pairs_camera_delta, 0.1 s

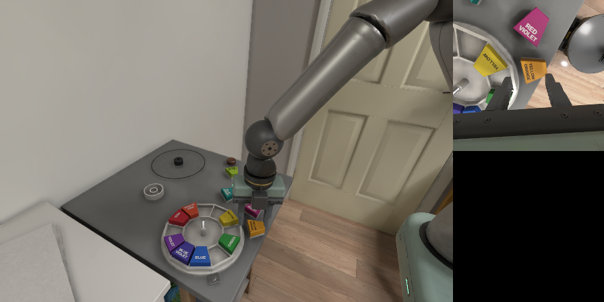R 67 169 560, -3 86 51, 100 3 2, 50. Base. Camera 1302, 3 -86 -51

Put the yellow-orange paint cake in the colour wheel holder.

position x=+10 y=+1 z=+10 rotation rx=+0.2 ry=-5.2 rz=-3.1 | base forward=+0 left=+0 turn_left=+0.0
